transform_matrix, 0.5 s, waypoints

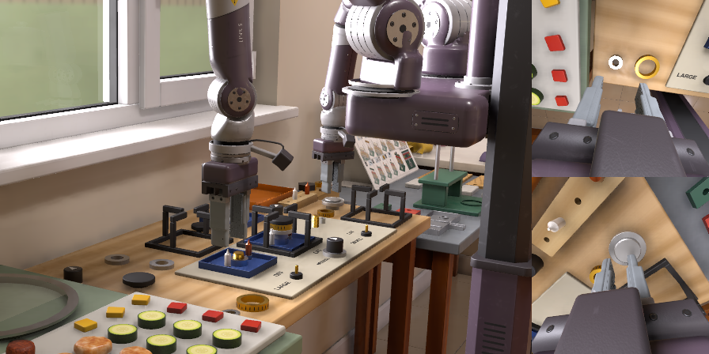R 382 -373 58, 0 1 -100, -52 -85 -1, 20. L 228 399 141, 0 -1 -100, -2 -100 1, 46. Base. Camera -432 1540 514, 45 -87 -21, -88 -47 3
right matrix: 0.854 -0.521 -0.005 0.382 -0.521 -0.854 0.011 -0.373 -0.010 -0.007 -1.000 0.058; gripper: 0.020
left matrix: 1.000 -0.020 -0.002 0.228 -0.020 -1.000 -0.007 0.399 -0.002 0.007 -1.000 0.141; gripper: 0.046
base: 0.000 0.000 0.000

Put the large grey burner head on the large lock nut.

right matrix: 0.850 -0.526 -0.004 0.383 -0.526 -0.850 0.004 -0.387 -0.006 -0.001 -1.000 0.056
